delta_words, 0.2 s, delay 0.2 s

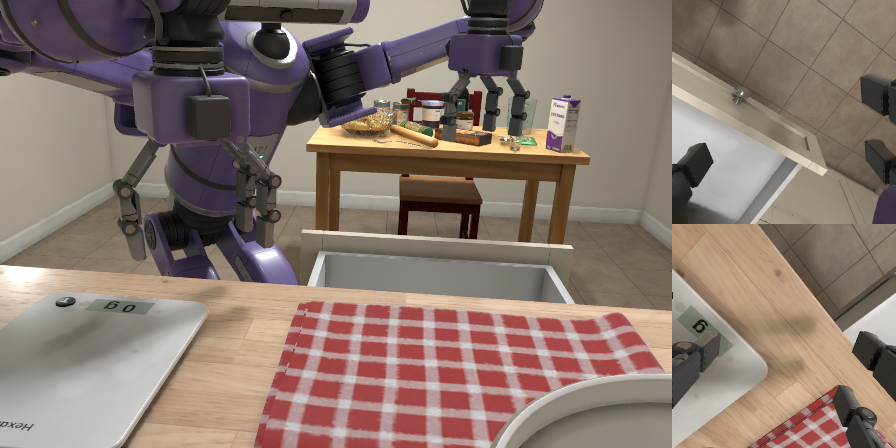R -135 212 556, 0 100 1, 86 0 52, 110. L 240 174 969, 0 100 0, 78 0 63, 128. Camera 1191, 1 33 95, 100 -3 0

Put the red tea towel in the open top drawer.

R right 97 down 1 near 31 tipnear 1 cw 16 close 26 L right 2 down 1 away 21 tipaway 0
